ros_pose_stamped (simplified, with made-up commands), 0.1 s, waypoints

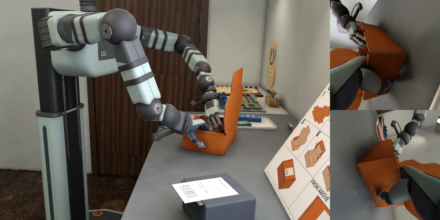R 530 -103 29, 50 24 -83, 8 94 32, 8, tips 11 29 102, 20 48 104, 4 51 104, -10 53 102. L 538 95 19, 49 1 -87, -4 100 -1, 3, tips 11 -31 102, 19 -46 103, 4 -48 103, -10 -50 101. Base. Camera 737 -1059 390, -33 91 -25, 94 34 1
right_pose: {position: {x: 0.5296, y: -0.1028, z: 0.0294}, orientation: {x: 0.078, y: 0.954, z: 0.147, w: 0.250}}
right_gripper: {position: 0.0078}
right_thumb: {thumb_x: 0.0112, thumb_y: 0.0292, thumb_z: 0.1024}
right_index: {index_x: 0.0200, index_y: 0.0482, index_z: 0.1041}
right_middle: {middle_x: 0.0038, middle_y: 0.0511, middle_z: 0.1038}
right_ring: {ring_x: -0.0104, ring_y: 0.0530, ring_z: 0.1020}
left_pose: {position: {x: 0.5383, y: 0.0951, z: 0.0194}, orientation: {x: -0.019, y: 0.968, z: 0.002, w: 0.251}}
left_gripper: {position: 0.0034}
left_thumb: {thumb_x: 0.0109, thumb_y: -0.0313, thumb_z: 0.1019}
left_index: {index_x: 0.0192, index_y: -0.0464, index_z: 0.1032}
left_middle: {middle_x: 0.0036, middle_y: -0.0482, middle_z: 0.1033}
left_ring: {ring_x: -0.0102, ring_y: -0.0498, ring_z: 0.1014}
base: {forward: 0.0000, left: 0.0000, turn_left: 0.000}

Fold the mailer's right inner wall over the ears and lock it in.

right_pose: {position: {x: 0.5308, y: -0.1020, z: 0.0275}, orientation: {x: 0.078, y: 0.955, z: 0.147, w: 0.245}}
right_gripper: {position: 0.0000}
right_thumb: {thumb_x: 0.0171, thumb_y: 0.0570, thumb_z: 0.0886}
right_index: {index_x: 0.0168, index_y: 0.0321, index_z: 0.0967}
right_middle: {middle_x: 0.0038, middle_y: 0.0405, middle_z: 0.0989}
right_ring: {ring_x: -0.0100, ring_y: 0.0457, ring_z: 0.0993}
left_pose: {position: {x: 0.5358, y: 0.0979, z: 0.0057}, orientation: {x: -0.019, y: 0.971, z: 0.008, w: 0.238}}
left_gripper: {position: 0.0005}
left_thumb: {thumb_x: 0.0174, thumb_y: -0.0595, thumb_z: 0.0865}
left_index: {index_x: 0.0169, index_y: -0.0329, index_z: 0.0968}
left_middle: {middle_x: 0.0039, middle_y: -0.0412, middle_z: 0.1006}
left_ring: {ring_x: -0.0099, ring_y: -0.0462, ring_z: 0.1001}
base: {forward: -0.0001, left: -0.0003, turn_left: 0.000}
